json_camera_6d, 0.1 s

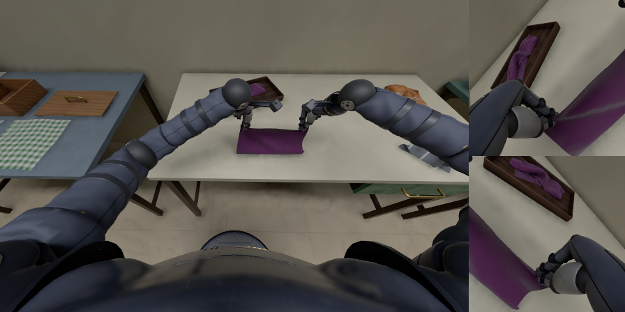R 267 -111 602, 2 60 80, -21 -78 59, 0, tips 17 43 125, 25 51 126, 7 51 127, -10 43 56, -22 42 51. L 41 -112 601, -2 61 80, -23 77 -59, 0, tips 15 -44 125, 26 -48 125, 6 -50 126, -10 -43 56, -22 -42 51. Base. Head 0 57. Camera 1401, 0 -54 -84
{"right": {"position": [0.267, -0.111, 0.602], "rotation": [-0.977, 0.180, -0.114, -0.212, -0.778, 0.591], "gripper": 0.000, "thumb": [0.017, 0.043, 0.125], "index": [0.025, 0.051, 0.126], "middle": [0.007, 0.051, 0.127], "ring": [-0.010, 0.043, 0.056], "little": [-0.022, 0.042, 0.051]}, "left": {"position": [0.041, -0.112, 0.601], "rotation": [0.972, 0.197, -0.127, -0.234, 0.771, -0.593], "gripper": 0.000, "thumb": [0.015, -0.044, 0.125], "index": [0.026, -0.048, 0.125], "middle": [0.006, -0.050, 0.126], "ring": [-0.010, -0.043, 0.056], "little": [-0.022, -0.042, 0.051]}, "base": [0.000, 0.000, 0.000], "head": [0.000, 1.001]}

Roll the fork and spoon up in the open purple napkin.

{"right": {"position": [0.267, -0.121, 0.620], "rotation": [-0.977, 0.182, -0.113, -0.211, -0.733, 0.647], "gripper": 0.000, "thumb": [0.016, 0.057, 0.120], "index": [0.022, 0.042, 0.123], "middle": [0.005, 0.041, 0.122], "ring": [-0.010, 0.043, 0.056], "little": [-0.022, 0.042, 0.051]}, "left": {"position": [0.041, -0.122, 0.620], "rotation": [0.972, 0.198, -0.127, -0.232, 0.725, -0.648], "gripper": 0.000, "thumb": [0.019, -0.073, 0.110], "index": [0.019, -0.035, 0.119], "middle": [0.005, -0.036, 0.117], "ring": [-0.010, -0.044, 0.055], "little": [-0.021, -0.041, 0.051]}, "base": [0.000, 0.000, 0.000], "head": [0.000, 1.000]}
